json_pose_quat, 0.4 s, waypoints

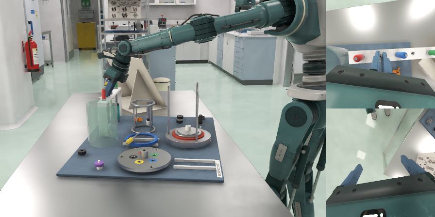R 407 -88 414, 0 0 -100, 0 100 0, 110. L 524 676 162, 42 21 -88, 45 -89 0, 7. Base. Camera -606 1423 474, 70 -66 -27, -68 -73 0
{"right": {"position": [0.407, -0.088, 0.414], "rotation": [0.000, 0.001, 1.000, 0.000], "gripper": 0.110}, "left": {"position": [0.524, 0.676, 0.162], "rotation": [0.056, -0.944, -0.226, -0.235], "gripper": 0.007}, "base": [0.000, 0.000, 0.000]}

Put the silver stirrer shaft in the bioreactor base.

{"left": {"position": [0.524, 0.676, 0.194], "gripper": 0.000}}
